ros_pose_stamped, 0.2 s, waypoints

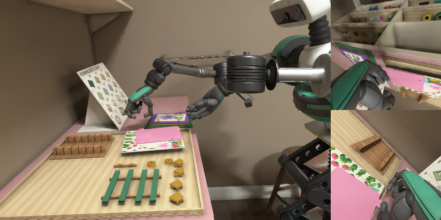R 708 -143 74, -1 -1 -100, 99 14 -1, 16, tips 17 25 107, 17 69 108, 6 44 74, -10 40 66, -22 39 60. L 505 -107 101, 93 33 -18, -10 66 74, 36, tips 15 -21 124, 21 -73 125, 4 -72 125, -13 -73 121, -27 -75 109. Base. Camera 545 903 385, 6 -96 -26, -100 -4 -7
right_pose: {position: {x: 0.7082, y: -0.1431, z: 0.0739}, orientation: {x: 0.654, y: 0.756, z: -0.008, w: 0.001}}
right_gripper: {position: 0.0160}
right_thumb: {thumb_x: 0.0168, thumb_y: 0.0251, thumb_z: 0.1067}
right_index: {index_x: 0.0171, index_y: 0.0687, index_z: 0.1076}
right_middle: {middle_x: 0.0059, middle_y: 0.0436, middle_z: 0.0742}
right_ring: {ring_x: -0.0097, ring_y: 0.0398, ring_z: 0.0657}
right_little: {little_x: -0.0215, little_y: 0.0390, little_z: 0.0596}
left_pose: {position: {x: 0.5052, y: -0.1073, z: 0.1009}, orientation: {x: 0.195, y: 0.742, z: 0.362, w: 0.530}}
left_gripper: {position: 0.0362}
left_thumb: {thumb_x: 0.0151, thumb_y: -0.0213, thumb_z: 0.1241}
left_index: {index_x: 0.0205, index_y: -0.0726, index_z: 0.1253}
left_middle: {middle_x: 0.0042, middle_y: -0.0725, middle_z: 0.1253}
left_ring: {ring_x: -0.0125, ring_y: -0.0734, ring_z: 0.1215}
left_little: {little_x: -0.0274, little_y: -0.0750, little_z: 0.1092}
base: {forward: 0.0000, left: 0.0000, turn_left: 0.000}

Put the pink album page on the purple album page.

right_pose: {position: {x: 0.7095, y: -0.1577, z: 0.0454}, orientation: {x: 0.655, y: 0.756, z: -0.008, w: 0.001}}
right_gripper: {position: 0.0158}
right_thumb: {thumb_x: 0.0172, thumb_y: 0.0244, thumb_z: 0.1067}
right_index: {index_x: 0.0167, index_y: 0.0691, index_z: 0.1076}
right_middle: {middle_x: 0.0057, middle_y: 0.0439, middle_z: 0.0745}
right_ring: {ring_x: -0.0097, ring_y: 0.0397, ring_z: 0.0656}
right_little: {little_x: -0.0211, little_y: 0.0392, little_z: 0.0589}
left_pose: {position: {x: 0.5054, y: -0.1075, z: 0.1008}, orientation: {x: 0.195, y: 0.741, z: 0.362, w: 0.530}}
left_gripper: {position: 0.0363}
left_thumb: {thumb_x: 0.0151, thumb_y: -0.0220, thumb_z: 0.1243}
left_index: {index_x: 0.0205, index_y: -0.0727, index_z: 0.1253}
left_middle: {middle_x: 0.0041, middle_y: -0.0718, middle_z: 0.1249}
left_little: {little_x: -0.0274, little_y: -0.0749, little_z: 0.1092}
base: {forward: 0.0000, left: -0.0001, turn_left: 0.000}
